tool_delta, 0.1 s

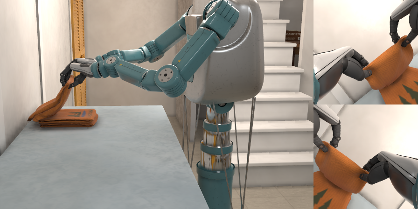R -379 285 1789, -58 77 -27, -76 -63 -17, 4, tips 16 38 123, 21 58 126, 4 58 125. L -365 286 1646, -62 77 18, 77 63 -4, 4, tips 16 -36 123, 21 -55 125, 4 -56 125. Base. Camera 1247, 0 22 98, 100 -1 0

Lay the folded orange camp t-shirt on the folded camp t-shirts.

R502477502499500500496t500510497i499492497m500497499 L503523501502500500496t500490496i500507497m500504499 B500500500
